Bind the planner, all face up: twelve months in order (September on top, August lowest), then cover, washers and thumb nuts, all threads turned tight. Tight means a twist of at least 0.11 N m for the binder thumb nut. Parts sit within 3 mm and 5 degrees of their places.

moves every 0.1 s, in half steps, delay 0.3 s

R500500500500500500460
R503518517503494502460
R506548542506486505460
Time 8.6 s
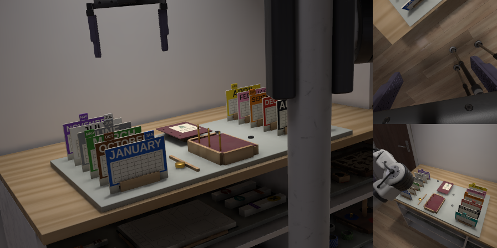C515 R470522457500600500599500514110e552481490

R511572566512476507500
R514580575517472507500
R521578580522466507460e553540512
R529572586526462505460e562530506
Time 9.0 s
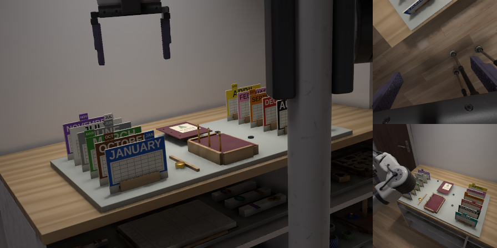C515 R471529462497600503598502520108e555484492

R537564592532458501461
R544556592532456497500
R551548592532454494500
R560542591532450491500e582512486
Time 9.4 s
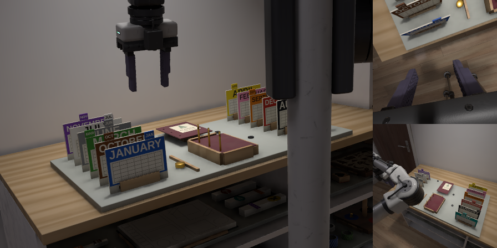C515 R475544479491598517590501544050e565493495

R568534587528448489500e588502478
R573526583525446483500
R579520578521444481500
R587514571517444480500
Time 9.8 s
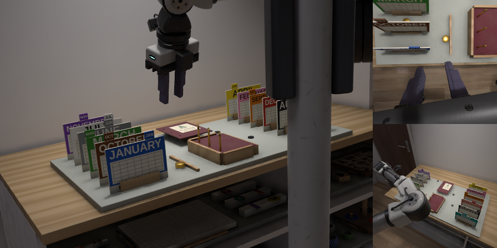C515 R486554498487593535570484569033e580497494

R595508563513444479500e600498449
R600502554508444479500e595490441
R602502543501446478500e587492440
R607502534495448479500e581498438
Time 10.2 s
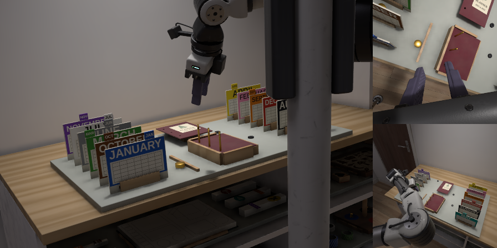C515 R502557514483589542537466587033e599498487

R609502523489450482500e576506437
R612502513482454487500e565508439
R612502503473458493500
R612502496467462498500
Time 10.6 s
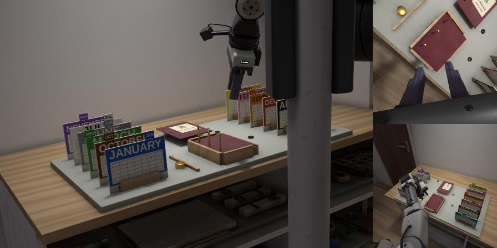C515 R523558522481592535497464593033e618497475

R607502487461464506500
R600498479458466514500
R584494477463472520500e526538472
R563492479470480520500
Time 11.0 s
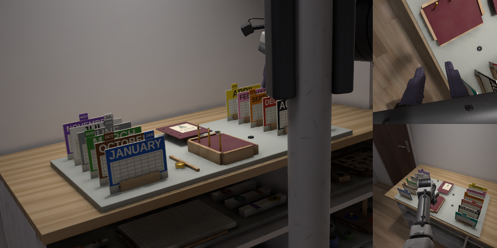C515 R546558522478597511469482593033e630500464

R538492486482488514500
hold
hold
hold
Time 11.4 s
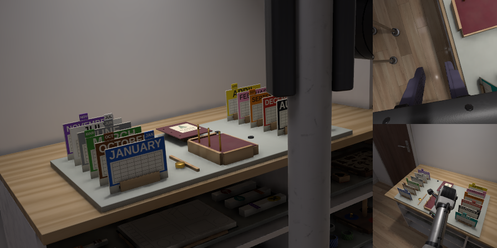C515 R562557518466593484454499589033e636508457

hold
hold
hold
R500500500 B501499500
B506496500
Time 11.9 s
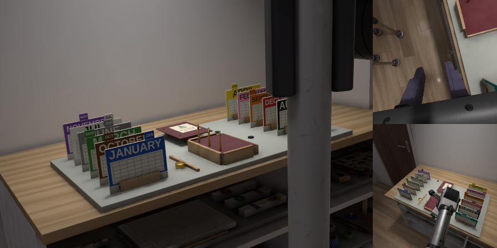C515 R563556518465592482453500588033e637510457

B514490501
B525483502
B535476503
B544471504
B550467504
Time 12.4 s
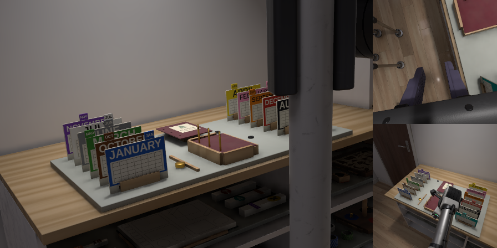C515 R564556521466592482453499588033e638510459

B555463504
B557461504
B558460505
B557462505
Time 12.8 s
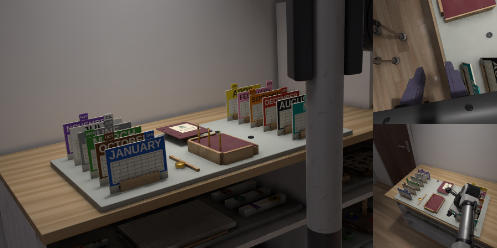C515 R572556541466592482452500588033e645510478

B554464505
B549467504
B543471503
B535477502
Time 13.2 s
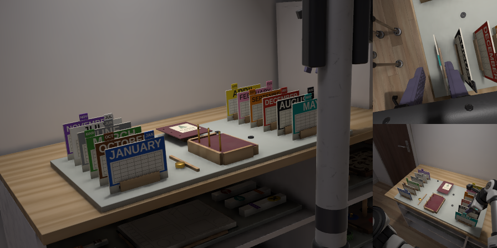C515 R582556567466592481451500587033e656510504

B525483502
B514490502
hold
hold
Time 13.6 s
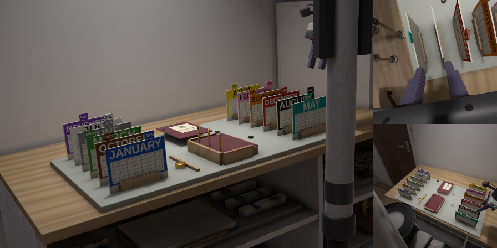C515 R589557585466592481450500587033e664510525

hold
hold
hold
hold
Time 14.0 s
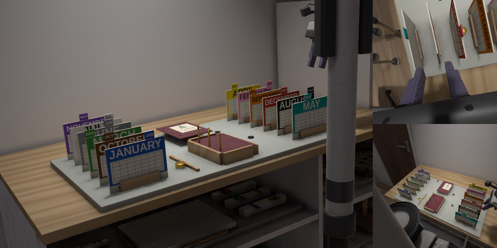C515 R589556587466592481450500586033e665510529

hold
R497510500
R493526502
R489540502
R490546500500498500500
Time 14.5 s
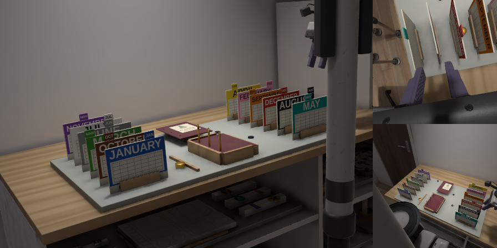C515 R589556587466592481450500586033e665510529

R491542498e498516503
R493530500
R497516500
hold
